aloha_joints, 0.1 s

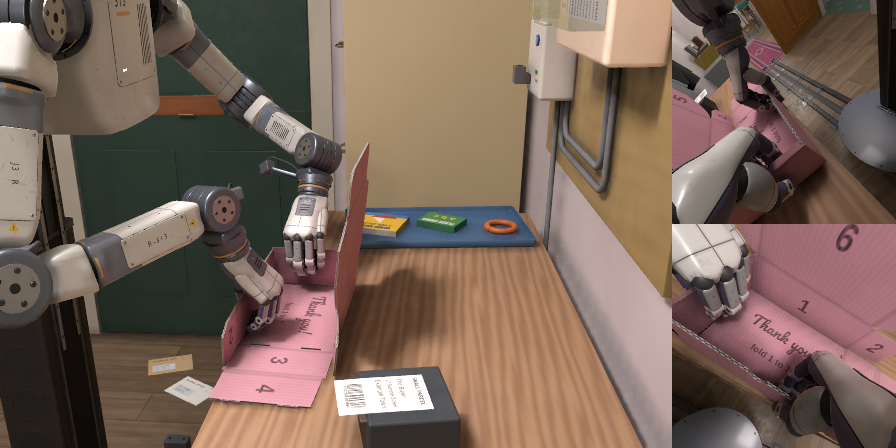R joints -3 26 -48 119 6 -77 59, 301 -45 792, -32 22 -92, 95 2 -32, 0, tips 16 41 123, 20 54 123, 4 54 123, -12 53 121, -28 56 110. L joints 27 45 -62 106 72 -59 -55, 363 117 811, 1 6 -100, 16 99 6, 4, tips 16 -39 123, 19 -57 124, 5 -57 124, -12 -56 120, -27 -56 109. Torso joints 795. Base. Camera 565 -1086 1331, -10 94 -34, 99 10 -2
[0.480, 0.780, -1.086, 1.850, 1.256, -1.036, -0.957, 0.04, 0.016, -0.039, 0.123, 0.019, -0.057, 0.124, 0.005, -0.057, 0.124, -0.012, -0.056, 0.120, -0.027, -0.056, 0.109, -0.046, 0.446, -0.843, 2.072, 0.112, -1.351, 1.029, 0.00, 0.016, 0.041, 0.123, 0.020, 0.054, 0.123, 0.004, 0.054, 0.123, -0.012, 0.053, 0.121, -0.028, 0.056, 0.110, 0.795, 0.000, 0.000, 0.000]

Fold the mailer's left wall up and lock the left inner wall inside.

[0.531, 0.748, -1.097, 1.780, 1.330, -1.098, -1.093, 0.00, 0.019, -0.064, 0.111, 0.020, -0.042, 0.118, 0.005, -0.051, 0.121, -0.012, -0.055, 0.120, -0.027, -0.056, 0.109, -0.076, 0.389, -0.842, 2.069, 0.024, -1.402, 1.114, 0.00, 0.017, 0.047, 0.121, 0.020, 0.051, 0.122, 0.004, 0.052, 0.122, -0.012, 0.052, 0.121, -0.028, 0.056, 0.110, 0.795, 0.000, 0.000, 0.000]
